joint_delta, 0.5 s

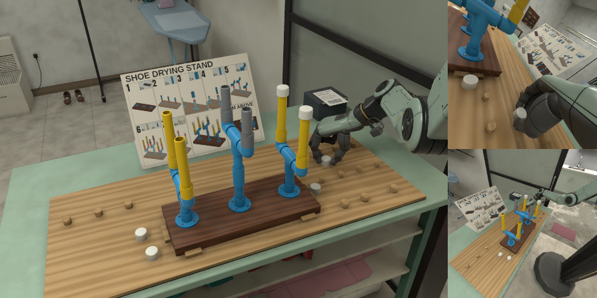R joints 39 26 53 43 -72 -86, 606 -239 33, 7 5 -100, 81 58 8, 20, tips 19 36 148, 31 75 150, 8 75 149, -14 49 78. Torso joints 825. Base. Camera -80 436 695, 75 -37 -55, -47 -88 -6

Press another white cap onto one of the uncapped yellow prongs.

R484472633484434582484t502515496i499491497m500493498r500501494 B500500500
